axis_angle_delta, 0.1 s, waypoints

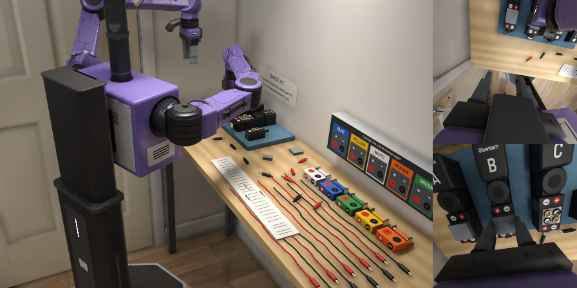R 592 11 79, 1 0 -100, -38 -92 0, 40. L 490 150 271, 1 0 -100, -38 -93 0, 55. Base. Camera -723 -1062 823, 66 58 -48, 67 -75 1

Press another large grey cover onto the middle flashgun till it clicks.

right position: 0.0 0.0 0.0; rotation: -0.84 0.50 0.21 0.7; gripper: 3.0
left position: 0.1 0.1 0.0; rotation: 0.03 1.00 -0.09 0.3
base: 0.0 0.0 0.0
